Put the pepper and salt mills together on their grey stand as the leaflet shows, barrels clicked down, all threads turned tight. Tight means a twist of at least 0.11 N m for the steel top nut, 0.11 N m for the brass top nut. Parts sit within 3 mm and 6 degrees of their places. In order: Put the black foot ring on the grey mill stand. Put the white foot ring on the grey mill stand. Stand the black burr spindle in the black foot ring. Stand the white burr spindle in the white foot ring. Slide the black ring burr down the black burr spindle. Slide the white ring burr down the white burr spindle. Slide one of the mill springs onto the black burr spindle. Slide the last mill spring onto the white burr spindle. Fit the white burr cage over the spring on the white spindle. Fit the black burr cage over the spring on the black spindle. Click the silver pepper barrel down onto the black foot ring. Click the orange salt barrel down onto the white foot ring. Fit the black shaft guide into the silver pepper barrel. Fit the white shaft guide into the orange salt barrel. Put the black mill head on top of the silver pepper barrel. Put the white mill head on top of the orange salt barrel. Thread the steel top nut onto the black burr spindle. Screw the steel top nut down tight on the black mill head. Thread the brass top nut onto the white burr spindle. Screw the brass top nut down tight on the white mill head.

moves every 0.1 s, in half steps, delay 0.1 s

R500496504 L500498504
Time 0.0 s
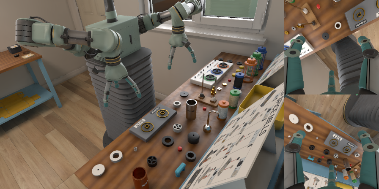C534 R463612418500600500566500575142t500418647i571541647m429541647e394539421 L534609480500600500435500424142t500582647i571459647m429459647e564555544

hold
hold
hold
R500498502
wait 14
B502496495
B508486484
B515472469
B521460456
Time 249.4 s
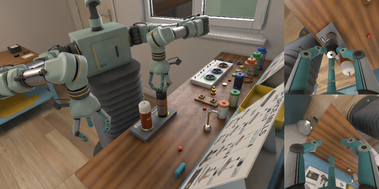C534 R445611365500600500552500586060t500462646i533519646m467519646e378565381 L507622440500600500576500435030t500523647i520488647m480488646e559569487

L498498504500352500500
L498498502500352500500
L500498502500352500500
L500498502500378500500
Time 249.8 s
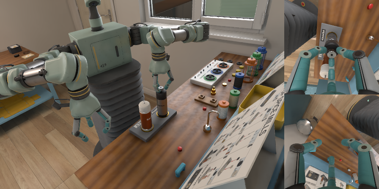C534 R445611365500600500552500586060t500462646i533519646m467519646e378565381 L507622440500600500599500511030t500523647i520488647m480488646e560576486

L500498502500422500500
L500498502500462500500
hold
hold
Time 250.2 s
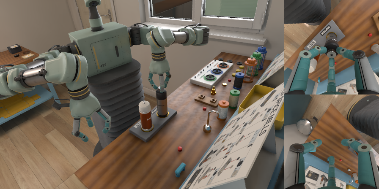C534 R445611365500600500552500586060t500462646i533519646m467519646e378565381 L507622440500600500580500561030t500523647i520488647m480488646e559579485

hold
Lt500496500i496502500m503502500
L498496502t500495500
Lt500495500i496502500m503502500
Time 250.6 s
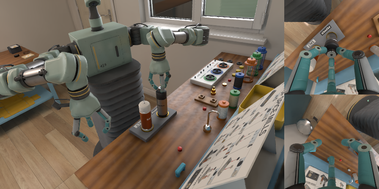C534 R445611365500600500552500586060t500462646i533519646m467519646e377565381 L507622440500600500578500562027t500521647i519489647m481489646e559579485

Lt500495500i496503500m504502500
L500498502t500499500i495503500
L500498502500508500500t500498499i498501499m501501500
L500500502500548500500t500492496i490506494m509505495
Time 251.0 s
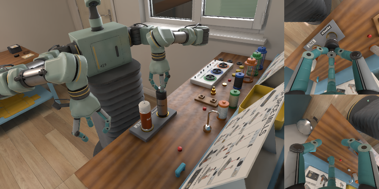C534 R445611365500600500552500586060t500462646i533519646m467519646e377565381 L507622440500600500579500562021t500518647i516491648m484490647e559579485

L500500504500592500500t500484492i483510489m517510490
L500500504500628500500t500481490i478513486m522512486
L500498504500644500500
L500498502500650500500i480513487m522512486
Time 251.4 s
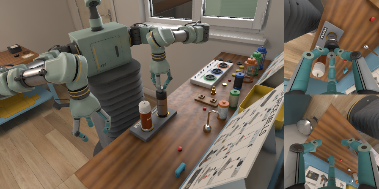C534 R445611365500600500552500586060t500462646i533519646m467519646e378565381 L507623440500600500599500517018t500516646i514491646m484491646e559576485

L500498502500652500500
L500498502500652500500
L500498502500652500500
L498496502500652500500
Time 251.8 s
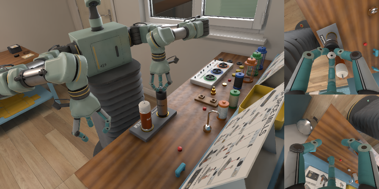C534 R445611365500600500552500586060t500462646i533519646m467519646e378565381 L507623440500600500578500437018t500516646i514492646m484492646e559570487

L498496504500652500500
L498498504500652500500
L500498504500652500500
L500498502500650500500
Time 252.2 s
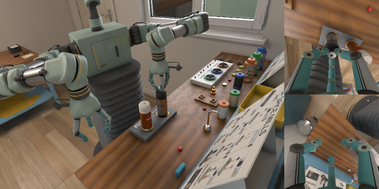C534 R445611365500600500552500586060t500462646i533519646m467519646e378565381 L507623440500600500504500400018t500516646i514492646m484492646e559565488

L500498502500652502500
L500496502500652502500
L500496502500652500500
L500498502500652500500
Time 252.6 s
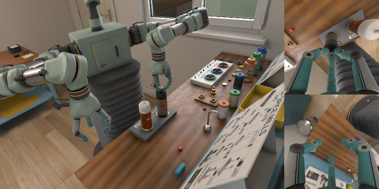C534 R445611365500600500552500586060t500462646i533519646m467519646e378565381 L507623440500600501427500431018t500516646i514492646m484492646e558560489

L498498504500652500500
L498498504500652500500
L500500504500652500500
L500502502500652500500
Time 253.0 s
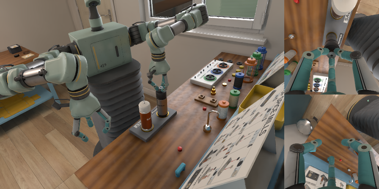C534 R445611365500600500552500586060t500462646i533519646m467519646e378565381 L507623440500600501400500510018t500516646i514492646m484492646e557556489

L500502502500646500500
L500502502500624500500
L500502502500594502500
L500502502500558500500
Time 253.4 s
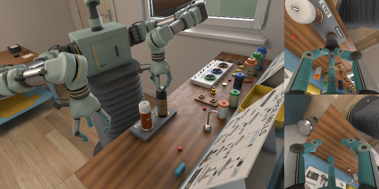C534 R445611365500600500552500586060t500462646i533519646m467519646e378565381 L507623440501600500435500576018t500516646i514491646m484492646e556553489

Li482512488m523510486
L500502504500510500500
hold
Li484514489m525509486
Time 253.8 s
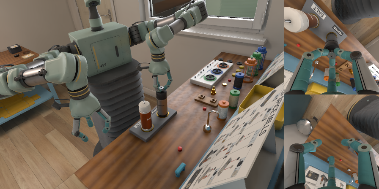C534 R445611365500600500552500586060t500462646i533519646m467519646e378565381 L507623440501600500450500587018t500516646i512490645m483493646e556552489

hold
L500502504500506500500
L498502504500518500500
L498502502500524500500
